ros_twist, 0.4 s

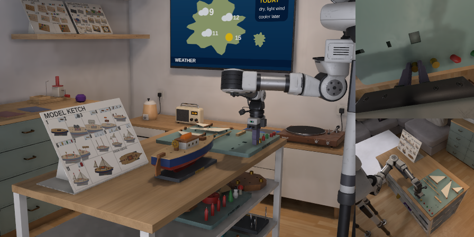R 600 -174 32, 0 0 -100, 2 -100 0, 16. Base. Camera -153 1639 521, 54 -82 -19, -84 -55 0

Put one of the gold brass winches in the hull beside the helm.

twist: {linear: {x: 0.002, y: 0.010, z: 0.084}, angular: {x: 0.00, y: 0.00, z: 0.00}}
gripper: {position: 0.000}
cmd_vel: {linear: {x: 0.000, y: 0.000}, angular: {z: 0.000}}
